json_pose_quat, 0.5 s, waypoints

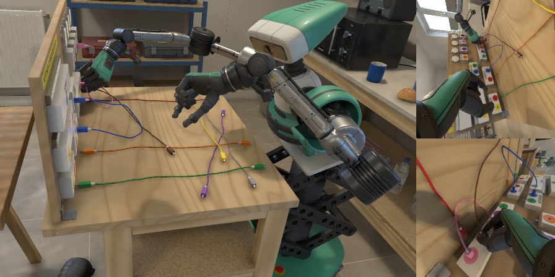R 783 -209 62, 75 -16 -64, -2 96 -27, 1, tips 16 35 124, 17 56 126, 6 45 62, -11 43 56, -22 42 51. L 547 267 181, 66 24 -71, -35 94 -1, 18, tips 16 -24 125, 15 -70 125, 6 -43 74, -10 -40 66, -21 -39 60. Base. Camera 715 1015 569, -26 -83 -50, -96 25 9
{"right": {"position": [0.783, -0.209, 0.062], "rotation": [0.405, -0.064, 0.904, -0.118], "gripper": 0.001, "thumb": [0.016, 0.035, 0.124], "index": [0.017, 0.056, 0.126], "middle": [0.006, 0.045, 0.062], "ring": [-0.011, 0.043, 0.056], "little": [-0.022, 0.042, 0.051]}, "left": {"position": [0.547, 0.267, 0.181], "rotation": [0.376, -0.163, 0.910, 0.065], "gripper": 0.018, "thumb": [0.016, -0.024, 0.125], "index": [0.015, -0.070, 0.125], "middle": [0.006, -0.043, 0.074], "ring": [-0.010, -0.040, 0.066], "little": [-0.021, -0.039, 0.060]}, "base": [0.000, 0.000, 0.000]}

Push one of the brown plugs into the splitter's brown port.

{"right": {"position": [0.792, -0.214, 0.059], "rotation": [0.402, -0.056, 0.906, -0.120], "gripper": 0.000, "thumb": [0.019, 0.070, 0.106], "index": [0.023, 0.021, 0.105], "middle": [0.006, 0.045, 0.063], "little": [-0.022, 0.042, 0.050]}, "left": {"position": [0.551, 0.267, 0.179], "rotation": [0.374, -0.163, 0.910, 0.065], "thumb": [0.015, -0.024, 0.125], "middle": [0.007, -0.043, 0.073], "ring": [-0.010, -0.041, 0.066]}}
